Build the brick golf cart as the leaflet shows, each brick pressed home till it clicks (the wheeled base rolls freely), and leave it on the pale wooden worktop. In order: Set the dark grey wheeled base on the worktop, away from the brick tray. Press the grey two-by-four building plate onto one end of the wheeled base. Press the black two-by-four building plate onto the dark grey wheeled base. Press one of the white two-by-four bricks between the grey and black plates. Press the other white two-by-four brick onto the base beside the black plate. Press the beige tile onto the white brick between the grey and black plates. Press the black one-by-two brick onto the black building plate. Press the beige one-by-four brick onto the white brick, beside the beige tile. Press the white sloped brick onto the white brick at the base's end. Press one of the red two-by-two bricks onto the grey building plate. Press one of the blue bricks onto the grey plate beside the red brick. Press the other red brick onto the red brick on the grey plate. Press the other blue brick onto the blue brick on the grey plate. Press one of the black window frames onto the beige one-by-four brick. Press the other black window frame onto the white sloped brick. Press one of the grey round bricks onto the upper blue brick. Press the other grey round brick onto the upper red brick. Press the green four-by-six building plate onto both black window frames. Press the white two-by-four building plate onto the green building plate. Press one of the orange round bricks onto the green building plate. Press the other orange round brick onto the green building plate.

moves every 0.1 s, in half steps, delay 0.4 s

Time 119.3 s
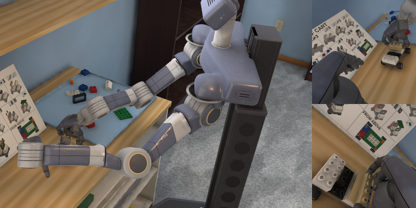C532 R445761582501599510410496543038t514511615i515582616m507545563r490543556l478542551e510730630 L433732517513594533545524414096t515512623i521394624m504394625r487393622l472396602e507708495

Rt500499503i500501503
Rt500498505i500502505
R501494502t500497507i500501507
R501486502t499498506i500502506
R501474502t502499504m500500501r500500501l500500501
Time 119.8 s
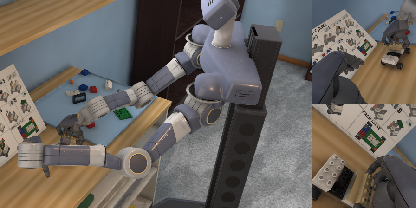C532 R445761582501599510410496543039t515510616i515584617m507545563r490543556l478542551e510730630 L433732517513594533545524414096t515512623i521394624m504394625r487393622l472396602e507708495

R501466502t503498502i500502502m500499505r500500503l500499504
R502464503t503497500m500498507r500499504l500499503
R502462503t500497500i501501500m500499507r500498506l501498505
R504466509500496500500t498499500m500500506r500499504l500500503
R506472520498490501500i500501499r500500503l500500503
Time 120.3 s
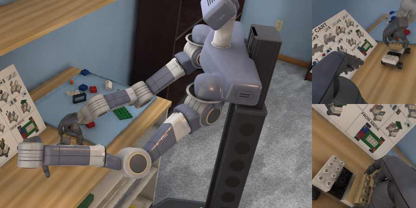C532 R445758582501599510410496543045t514506624i514588625m507545563r490543556l478542551e510729629 L433732517513594533545524414096t515512623i521394624m504394625r487393622l472396602e507708495

R511486546498480501500t499500500r500500502l500500502
R514500569500472500500m500500501r500500502
R518504582499466498500r500500502
R519506583497464499500l501500501e539542585
R519506583498464501500r500499501e545538580
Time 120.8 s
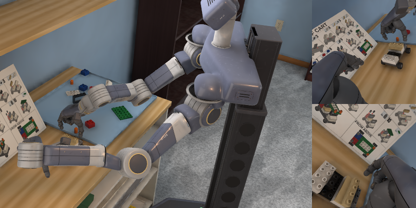C532 R445749584500600510408496540048t515504625i515590626m507543573r490541563l478540557e508728631 L433732517513594533545524414096t515512623i521394624m504394625r487393622l472396602e507708495

R519506583500464500500l500499501
R518506582499464498500l500499501
R518508582497464499500
R519508583497462499500
R518506586499462498500
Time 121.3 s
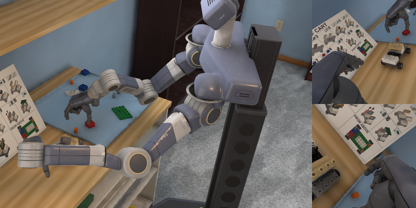C532 R449750605497600508400496509048t515504625i515590625m507543574r490541565l479540559e518740653 L433732517513594533545524414096t515512623i521394624m504394625r487393622l472396602e507708495

R517506584499464498500
R519506583500464500500
R517508584500462500500e529500534
R517508584499462498500
R517506584499464498500
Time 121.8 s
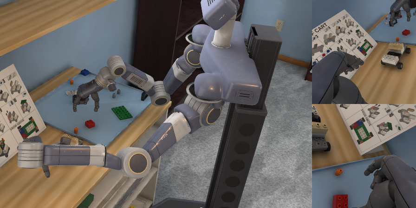C532 R454752628495600505404497474048t515504625i515590625m507543574r490540566l479539560e534748666 L433732517513594533545524414096t515512623i521394624m504394625r487393622l472396602e507708495

R519506583499464498500
R519506583501462497500
R518506582501462497500
R516506583499464498500
R516506583499464498500
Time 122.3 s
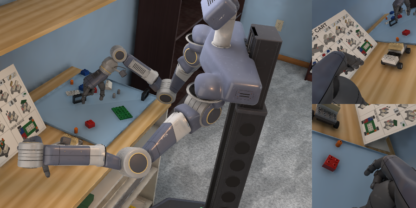C532 R458754651495600502419497442048t515504625i515590625m507543574r490540566l479539560e543748675 L433732517513594533545524414096t515512623i521394624m504394625r487393622l472396602e507708495

R518506582502462499500
R518508582502462499500
R517506584499464498500
R516506583499464498500
R518506582502464499500
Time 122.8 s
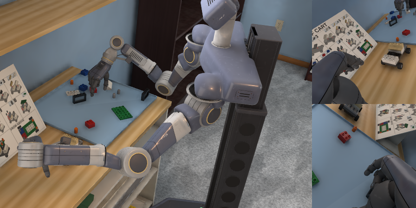C532 R463756674496600499444497417048t515504625i515590625m507543574r490540566l479539560e542742685 L433732517513594533545524414096t515512623i521394624m504394625r487393622l472396602e507708495

R518506582502464499500
R518506579502464499500
R516508571502466499500
R510516548502478499500
R508520526502488499500
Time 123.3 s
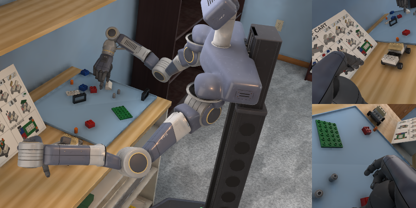C532 R467758697498600498477498403048t515504625i515590625m507543574r490540566l479539560e537730696 L433732517513594533545524414096t515512623i521394624m504394625r487393622l472396602e507708495

R505514511502494499500
hold
R502500499
hold
hold
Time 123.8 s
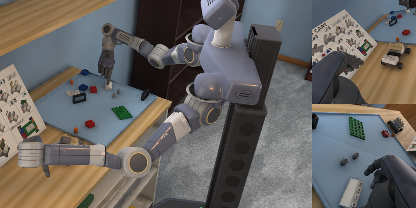C532 R471762714500600498501498400048t515504625i515590625m507543574r490540566l479539560e530718702 L433732517513594533545524414096t515512623i521394624m504394625r487393622l472396602e507708495

hold
R502498496
hold
hold
R502500499
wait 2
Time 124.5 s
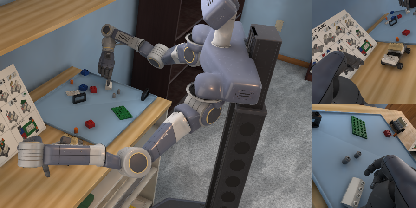C532 R471762714500600499502499400048t515504625i515590625m507543574r490540566l479539560e530718702 L433732517513594533545524414096t515512623i521394624m504394625r487393622l472396602e507708495

R502512499
R503526501
R504530499
R502528499
R502516499
hold
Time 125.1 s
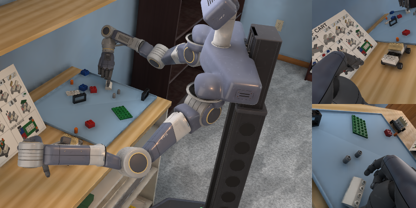C532 R471765714500600498502498400048t515504625i515590625m507543574r490540566l479539560e530718702 L433732517513594533545524414096t515512623i521394624m504394625r487393622l472396602e507708495

hold
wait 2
Rt500503496i500495492
Rt500505492
Ri500496492
Rt500503493i500496492
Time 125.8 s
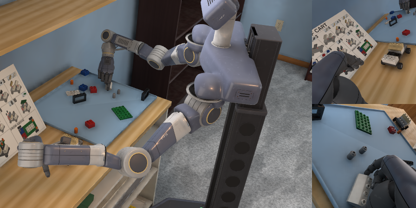C532 R471770714500600498502498400048t515504625i515590625m507543574r490540566l479539560e530719701 L433732517513594533545524414096t515512623i521394624m504394625r487393622l472396602e507708495

Rt500502500i500497501l500500499
Rt500506502i501495503m500500498r500500498l500501498
Rt500510502i501492503m500500497r500500497l501500497
Ri501491500m500500497r500500497l501501497
Rt501509498i501491498m500500497r500500497
